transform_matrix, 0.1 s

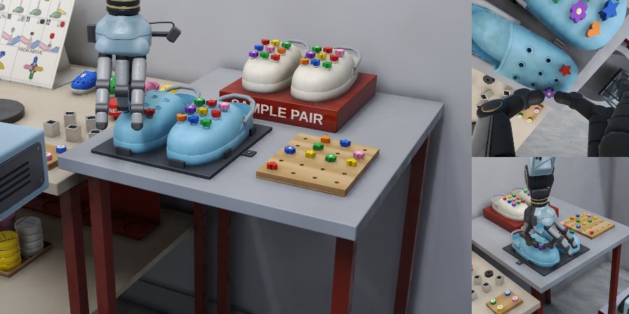R 632 31 926, -1 3 -100, -91 -41 0, 16, tips 0 -22 158, 30 119 161, 0 16 160, -30 119 161. Camera -504 -618 1386, 86 32 -40, 36 -93 1
matrix: 0.406 -0.914 -0.008 0.632 -0.914 -0.406 0.026 0.031 -0.027 -0.004 -1.000 0.926; gripper: 0.016; thumb: 0.000 -0.022 0.158; index: 0.030 0.119 0.161; middle: 0.000 0.016 0.160; ring: -0.030 0.119 0.161

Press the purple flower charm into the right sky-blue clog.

matrix: 0.406 -0.914 -0.007 0.632 -0.913 -0.406 0.026 0.031 -0.027 -0.004 -1.000 0.927; gripper: 0.025; thumb: 0.000 -0.026 0.158; index: 0.030 0.123 0.158; middle: 0.000 0.022 0.160; ring: -0.030 0.123 0.158
